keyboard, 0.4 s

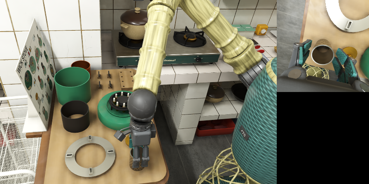R 43 727 555, 1 100 0, -16 0 99, 73. Camera 800, 4 63 78, 100 -6 0

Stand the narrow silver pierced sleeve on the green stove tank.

> x40
